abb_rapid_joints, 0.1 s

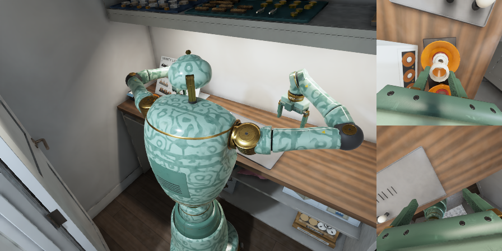R joints 127 74 -97 124 -118 129 -152, 370 -335 1087, -2 0 -100, -39 -92 1, 110. L joints 106 64 -101 98 125 -102 -36, 492 377 957, 0 -1 -100, -98 18 0, 45. Torso joints 298. Base. Camera -541 -443 1772, 62 48 -63, 54 -83 -10
T_ROB_R: MoveAbsJ [126.9,74.5,-97.1,123.9,-118.2,129.2,-152.5], vmax, fine, tool0;
T_ROB_R: g_MoveTo 110.0;
T_ROB_L: MoveAbsJ [105.6,64.4,-100.9,97.6,124.6,-102.1,-35.7], vmax, fine, tool0;
T_ROB_L: g_MoveTo 44.5;
Set_torso [297.8];
Set_base [0.0,0.0,0.0];

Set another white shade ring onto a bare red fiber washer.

T_ROB_R: MoveAbsJ [126.9,74.4,-97.1,123.9,-118.2,129.3,-152.4], vmax, fine, tool0;
T_ROB_L: MoveAbsJ [105.5,69.9,-100.5,94.1,124.8,-103.1,-35.2], vmax, fine, tool0;
T_ROB_L: g_MoveTo 36.6;
Set_base [0.0,0.2,0.0];
